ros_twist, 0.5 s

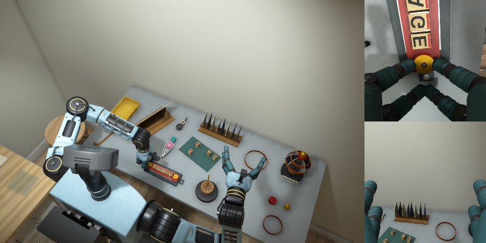R 369 -390 458, 98 19 -9, 18 -98 -7, 112, tips 19 -66 131, 19 66 131, -19 66 131, -19 -66 131. L 378 64 36, 0 0 -100, -99 11 0, 17, tips 20 15 130, 19 -18 130, -19 -5 130, -19 5 130. Base. Camera -181 -451 1366, 52 29 -80, 46 -89 -1

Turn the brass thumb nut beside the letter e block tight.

right_twist: {linear: {x: 0.000, y: 0.000, z: 0.000}, angular: {x: 0.00, y: 0.00, z: 0.00}}
right_gripper: {position: 0.112}
right_thumb: {thumb_x: 0.000, thumb_y: 0.000, thumb_z: 0.000}
right_index: {index_x: 0.000, index_y: 0.000, index_z: 0.000}
right_middle: {middle_x: 0.000, middle_y: 0.000, middle_z: 0.000}
right_ring: {ring_x: 0.000, ring_y: 0.000, ring_z: 0.000}
left_twist: {linear: {x: 0.010, y: -0.004, z: 0.000}, angular: {x: 0.00, y: 0.01, z: -0.65}}
left_gripper: {position: 0.003}
left_thumb: {thumb_x: 0.000, thumb_y: 0.000, thumb_z: 0.000}
left_index: {index_x: 0.000, index_y: 0.000, index_z: 0.000}
left_middle: {middle_x: 0.000, middle_y: 0.000, middle_z: 0.000}
left_ring: {ring_x: 0.000, ring_y: 0.000, ring_z: 0.000}
cmd_vel: {linear: {x: 0.000, y: 0.000}, angular: {z: 0.000}}
